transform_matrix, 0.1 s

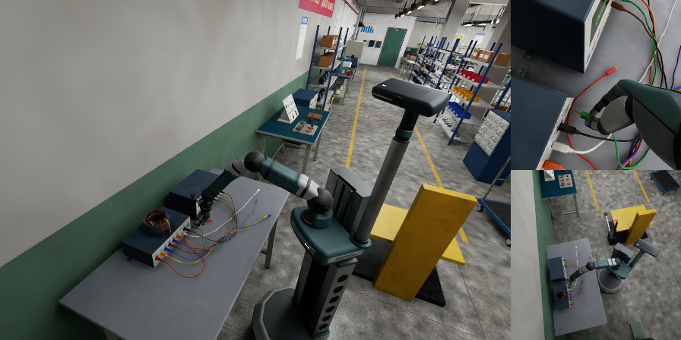R 562 -373 57, 63 20 -75, -62 -44 -64, 0, tips 16 36 124, 16 57 125, 7 45 63. Base. Camera 698 741 1108, -33 -79 -51, -94 34 8
matrix: 0.462 -0.623 0.631 0.562 -0.873 -0.443 0.203 -0.373 0.153 -0.645 -0.749 0.057; gripper: 0.000; thumb: 0.016 0.036 0.124; index: 0.016 0.057 0.125; middle: 0.007 0.045 0.063
base: 0.000 0.000 0.000

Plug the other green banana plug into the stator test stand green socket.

matrix: 0.463 -0.621 0.632 0.563 -0.873 -0.444 0.204 -0.374 0.154 -0.646 -0.748 0.056; thumb: 0.016 0.045 0.121; index: 0.018 0.048 0.122
